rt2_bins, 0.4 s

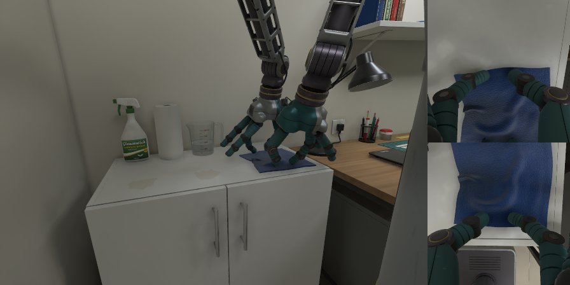R 647 -129 835, 39 2 -92, 1 -100 -2, 40, tips 0 -36 231, 37 164 206, 0 32 234, -37 164 206. L 828 -121 830, 27 0 -96, 1 -100 1, 39, tips 0 35 232, 37 -164 207, 0 -32 234, -37 -164 207. Camera 33 289 1106, 94 -23 -27, -25 -97 -4

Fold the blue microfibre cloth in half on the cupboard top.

0 129 128 123 128 128 128 205 128 128 128 128 128 128 128 128 128 128 128 128 128 128 128 128 128 128 202 128 129 127 128 128 128 128 127 129 128 128 128
